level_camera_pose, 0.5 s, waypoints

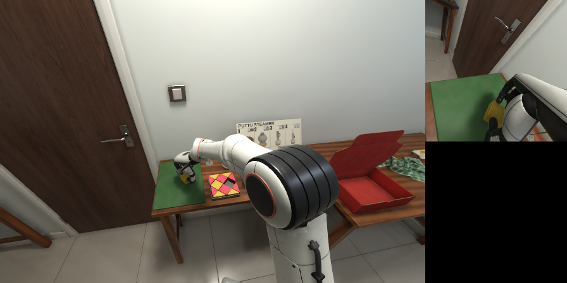R -145 648 558, 1 100 0, -70 0 72, 26, tips 24 33 155, 24 96 157, 9 64 90, -14 60 80, -31 59 73. Camera 1522, 0 59 81, 100 0 0
R464662389501600500430500572026t500500500i500500500m500500500r500500500l500500500

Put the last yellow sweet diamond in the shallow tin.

R513662388500600499419501559011t501507498i501493498l501500501
